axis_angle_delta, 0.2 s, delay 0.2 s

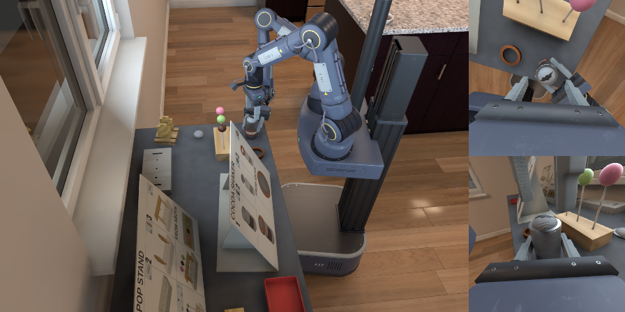R 380 24 53, 21 96 -17, 98 -22 0, 53. L 378 21 136, 0 0 -100, 42 -91 0, 76. Base. Camera 344 1258 1058, 6 -72 -69, -100 -9 0

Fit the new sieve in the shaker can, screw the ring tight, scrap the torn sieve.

right position: 0.0 0.0 -0.2; rotation: -0.75 0.64 -0.17 0.3; gripper: 4.3
left position: 0.1 0.1 -1.4; rotation: -0.74 0.17 0.65 0.1; gripper: 6.4
base: 0.0 0.0 0.0
